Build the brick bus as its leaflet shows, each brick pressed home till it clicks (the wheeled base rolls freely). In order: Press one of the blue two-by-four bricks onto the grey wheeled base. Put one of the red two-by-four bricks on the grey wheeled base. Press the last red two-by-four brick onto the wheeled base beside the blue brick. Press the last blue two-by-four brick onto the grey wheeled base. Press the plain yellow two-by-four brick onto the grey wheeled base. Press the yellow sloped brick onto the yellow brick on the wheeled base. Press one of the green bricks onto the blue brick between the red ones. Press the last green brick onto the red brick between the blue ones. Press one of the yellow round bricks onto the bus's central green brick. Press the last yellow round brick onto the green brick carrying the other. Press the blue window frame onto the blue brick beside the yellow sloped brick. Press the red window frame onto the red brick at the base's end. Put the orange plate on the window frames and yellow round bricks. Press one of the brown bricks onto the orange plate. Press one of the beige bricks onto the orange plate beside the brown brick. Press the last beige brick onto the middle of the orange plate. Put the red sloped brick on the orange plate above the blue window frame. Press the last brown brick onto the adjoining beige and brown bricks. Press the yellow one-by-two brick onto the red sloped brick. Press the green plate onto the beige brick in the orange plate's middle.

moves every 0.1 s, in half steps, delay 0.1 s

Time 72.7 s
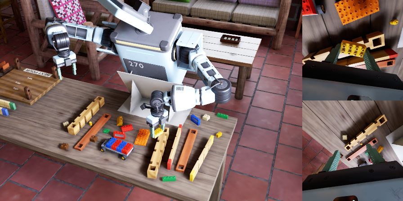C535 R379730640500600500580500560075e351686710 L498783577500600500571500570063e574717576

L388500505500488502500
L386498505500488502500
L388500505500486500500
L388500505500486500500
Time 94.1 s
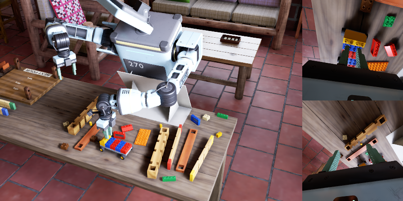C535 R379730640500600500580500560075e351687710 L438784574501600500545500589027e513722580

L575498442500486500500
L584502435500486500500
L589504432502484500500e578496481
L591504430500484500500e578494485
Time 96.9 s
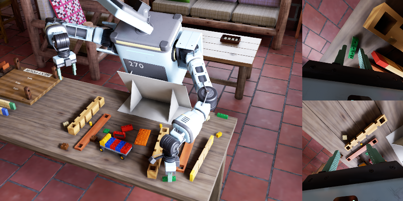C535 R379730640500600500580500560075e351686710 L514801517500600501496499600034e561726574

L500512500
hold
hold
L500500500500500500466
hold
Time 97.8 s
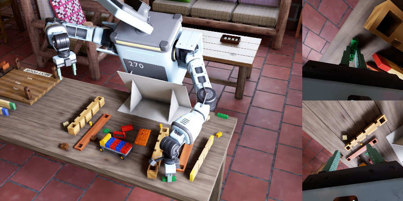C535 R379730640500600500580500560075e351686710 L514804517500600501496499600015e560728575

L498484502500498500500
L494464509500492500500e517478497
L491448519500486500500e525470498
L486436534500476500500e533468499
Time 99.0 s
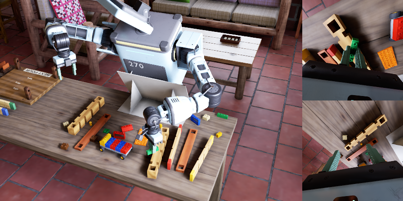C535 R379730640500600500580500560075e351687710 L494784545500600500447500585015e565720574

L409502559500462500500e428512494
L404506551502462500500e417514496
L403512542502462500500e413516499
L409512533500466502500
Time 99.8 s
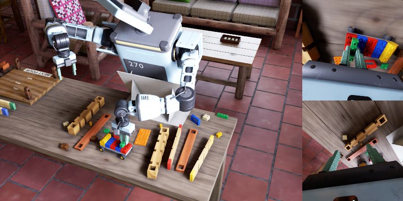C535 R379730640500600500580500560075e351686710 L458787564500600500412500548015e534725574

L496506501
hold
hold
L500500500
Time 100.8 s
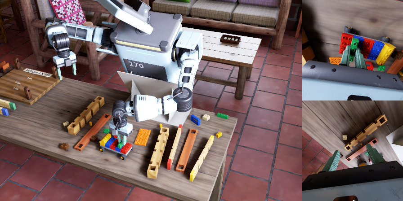C535 R379730640500600500580500560075e351687710 L455789566500600500411500546015e531727575

L498508498
L500508498
L500510498
L502516498
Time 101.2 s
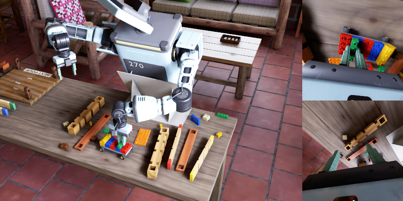C535 R379730640500600500580500560075e351686710 L455790566500600500412500547015e531727575

L504524499500500498500
L506530499
L504528501
L506532501
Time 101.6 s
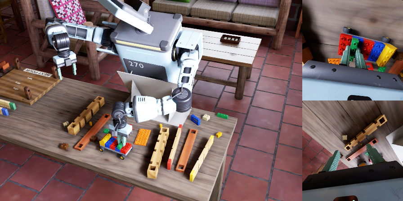C535 R379730641500600500580500560075e351686710 L455791566500600500412500547015e530728575

hold
hold
L504518499
L500504500500500500500
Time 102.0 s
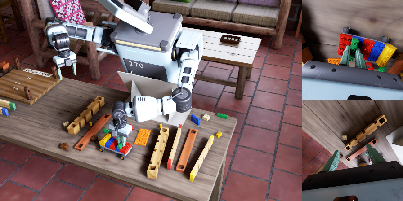C535 R379730641500600500580500560075e351687710 L455791566500600499412500547015e530728575

L500502500e500494498
L500502500500500500511
hold
hold
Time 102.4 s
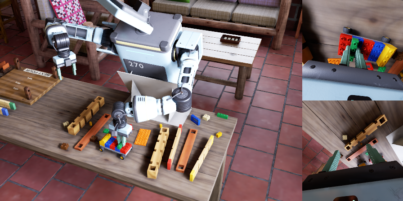C535 R379730640500600500580500560075e351687710 L455791566500600499412500547021e530727575

hold
L500498500
L500494500
L500486500500500500540
L500474500500500500540
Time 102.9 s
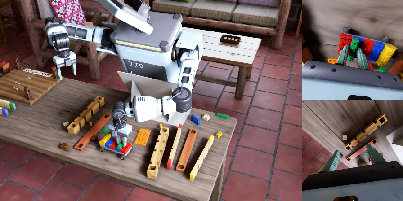C535 R379730640500600500580500560075e351686710 L455791566500600499412500547026e531727575

L504466501500500500540
L518462501500500500528
L535462500
L559466500500502500500
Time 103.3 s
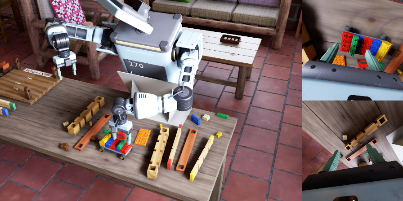C535 R379730640500600500580500560075e351686710 L456784566500600499412500547082e533724574

L581476502500504500500
L599486505e596486494
L608494506502504498500
L610500509502504498500
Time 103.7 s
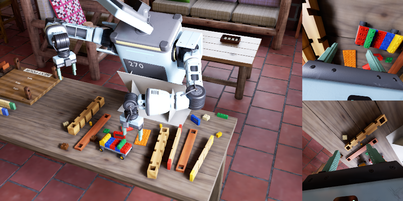C535 R379730640500600500580500560075e351687710 L472778566499600499412500548082e549721572

L610504511500504500500
L611508515500506500500
L611508517
L608506519500504498500e602484542
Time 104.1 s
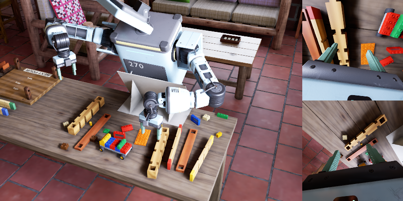C535 R379730640500600500580500560075e351687710 L496779568499600499414500551082e573721576

L608506520500504498500e599480549
L608506522500504498500e598480557
L609508527502504500500e596480567
L609506529502504500500
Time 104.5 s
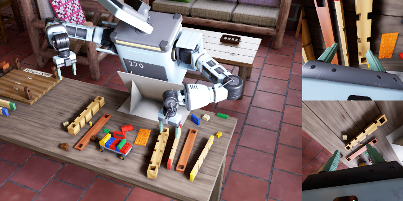C535 R379730640500600500580500560075e351686710 L519780573500600499416501554082e595717586

L606506532500506498500
L604506534
R500500500 L605508536500504500500
L605506538500504500500
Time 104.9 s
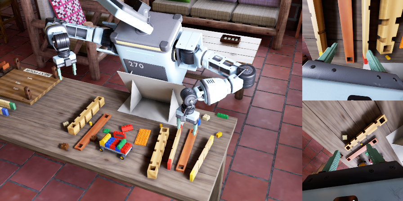C535 R379730640500600500580500560075e351687710 L542781579500600499418500557082e614711604

L605506540500504498500
L602508542500504498500
L600510545502504500500e534456609
L599512547502504500500e524456608
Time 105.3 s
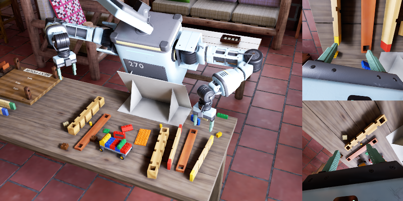C535 R379730640500600500580500560075e351687710 L565783588500600499420501560082e626702627

L595516547500504500500e513458600
L586518545500504498500e506462584
L573518539500504498500
L552514527
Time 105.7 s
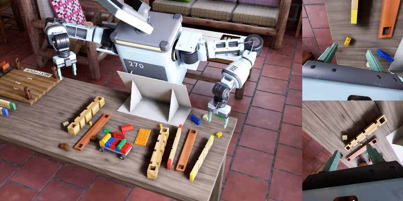C535 R379730640500600500580500560075e351687710 L585786598500600500422500562082e629693648

L531510518
L515504509500500500500
hold
hold
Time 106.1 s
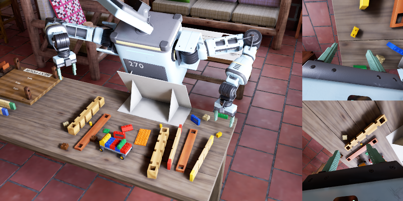C535 R379730640500600500580500560075e351686710 L592788602500600500422500563082e629689654

hold
B499498505
B495493519
L500500500 B490486538
B486481552
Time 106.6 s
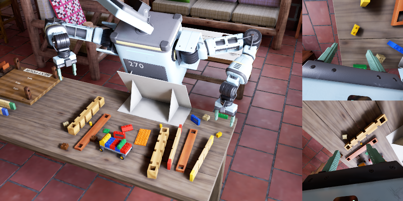C535 R380730638500600500579500562075e350686708 L594788605500600500421500561082e629689658

B485479556
B487480550
B491486537
B496494518
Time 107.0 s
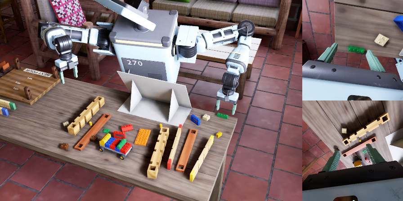C535 R384730631500600500568500573075e344686694 L601788631500600500412500548082e627689688

hold
hold
hold
hold
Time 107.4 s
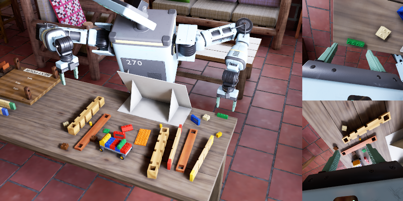C535 R385730628500600500566500575075e343686691 L602788635500600500411500546082e627689694

hold
hold
hold
L500508500
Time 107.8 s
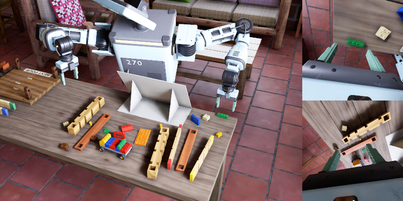C535 R385730629500600500566500575075e343686691 L602788635500600500411500546082e627689693

L500514500
L500522500
L500526502
L500524502500502500500
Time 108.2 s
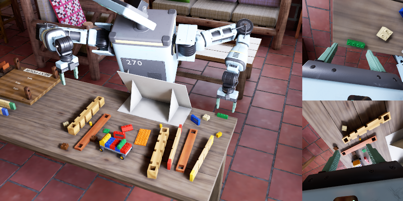C535 R385730629500600500566500575075e343686691 L602791635500600500411500545082e627690692

L500518500
L500514500
L500510500
hold
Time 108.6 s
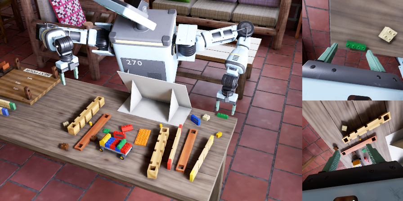C535 R385730628500600500566500575075e343686691 L602795635500600500411500546082e628691689

L500502500
hold
hold
L491504503
L485510508
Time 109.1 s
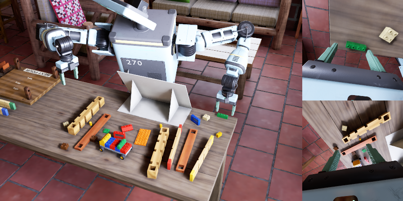C535 R385730628500600500566500575075e343686691 L602796635500600500411500546082e628692688

L487522506500498500500
L493532503
L498532502e505518485
L498524500
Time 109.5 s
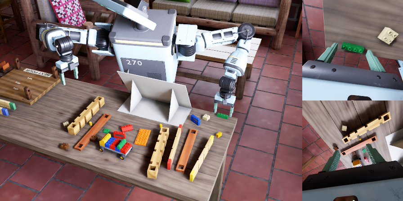C535 R385730629500600500566500575075e343686691 L599800636500600500411500545082e629693685

L500512500
hold
hold
L500500500500500500460
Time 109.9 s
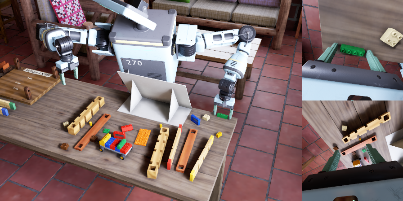C535 R385730628500600500566500575075e343686691 L599803637500600500411500545082e629695684

L500500500500500500460
L500500500500500500460
L500500500500500500460
L500498500500500500490
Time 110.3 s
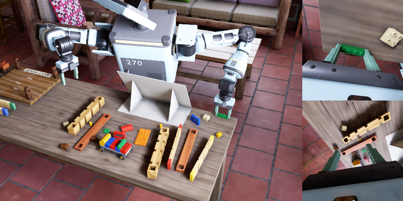C535 R385730628500600500566500575075e343686691 L599803637500600500411500545063e629695684

L500490500500500500490
L498480498500500500490
L497466495500498500500
L491454490500496500500
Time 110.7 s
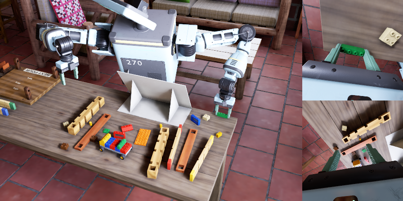C535 R385730628500600500566500575075e343686691 L599801636500600500411500545063e629694685

L480444476500492502500
L468436462500486500500e502508502
L456432448502480500500
L448430438500476500500
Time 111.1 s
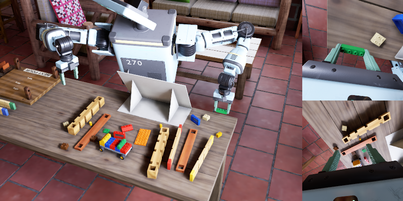C535 R385730629500600500566500575075e343686691 L595789632500600500408500540063e628693688

L444430436500474500500
L440428435500474500500
L438428437500474502500
L437430439500474502500
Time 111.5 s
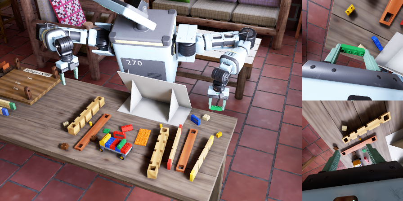C535 R385730628500600500566500575075e343686691 L583774618500600500402500522063e630698676

L435434440500474500500
L431440440502472500500
L423454438500472500500
L417468437500474500500
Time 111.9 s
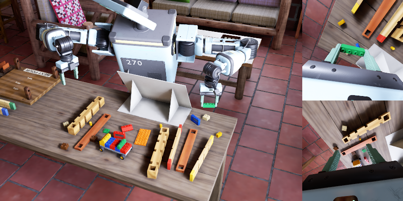C535 R385730629500600500566500575075e343686691 L569760605500600500400500502063e627704656

L413484439500474500500e447518383
L409496440500474502500
L405504441500474502500
L402512445500474500500
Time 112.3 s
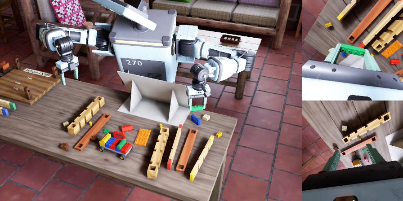C535 R385730628500600500566500575075e343687691 L551755592500600500402500483063e616708631

L401518451498474500500
L400524455498474502500
L400526459500474502500
L397528462500474500500
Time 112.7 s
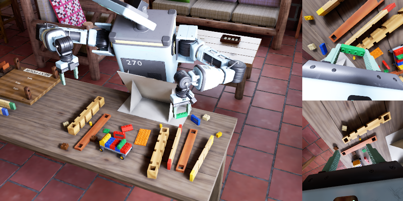C535 R385730628500600500566500575075e343687691 L529759581500600500407500464063e599713612

L396528466500474500500e406514445
L394528470498474502500e408512456
L395526474498474502500e403512461
L392526478500474502500
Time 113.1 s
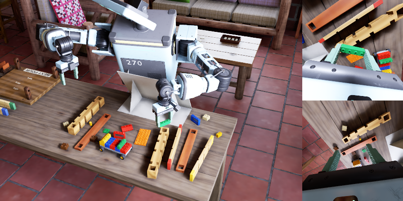C535 R385730628500600500566500575075e343686691 L507765574500600500416500446063e579716600

L392528481500474500500
L391526483498474500500
L392528490498474502500
L392528492500474502500e395510498
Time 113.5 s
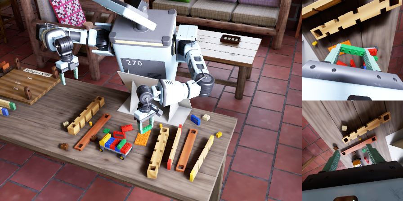C535 R385730628500600500566500575075e343687691 L484771570501600500428501431063e556720595

L391530496500474502500e391506506
L395532498500474500500e392508514
L407538500500476500500
L423542501498480502500
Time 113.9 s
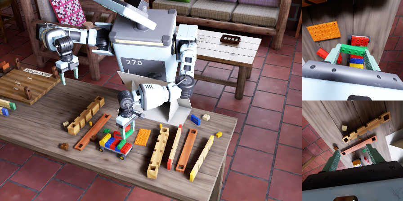C535 R385730628500600500566500575075e343686691 L461777569500600501443501418063e532722596

L447540501498486502500
L469534501500490500500
L488522500
L496512499
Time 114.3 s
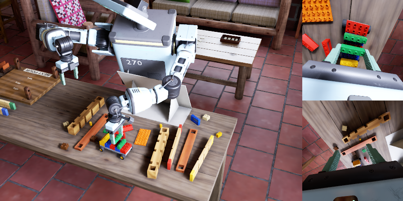C535 R385730629500600500566500575075e343686691 L448785569500600500453500412063e518725601

hold
hold
hold
L498506502498500500500
L495512503
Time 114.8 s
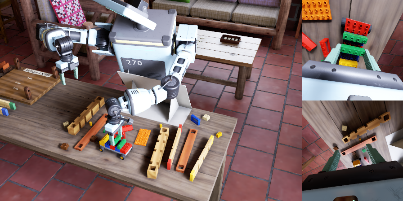C535 R385730628500600500566500575075e343686691 L448787569500600500453500412063e517726601

L498512502
L500508500
L502508500
L502508498
